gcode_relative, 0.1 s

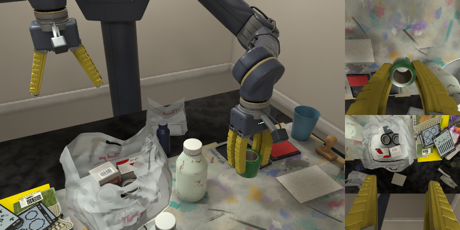R 629 0 292, 0 0 -100, 33 -95 0, 110. L 691 436 119, 9 4 -100, 45 -89 0, 47. Camera 1212 260 592, -84 -2 -54, -2 100 0

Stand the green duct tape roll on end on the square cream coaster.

T2 G91 G1 X-9.7 Y-4.6 Z9.0 A0.0 B0.0 C-1.7 S37.3
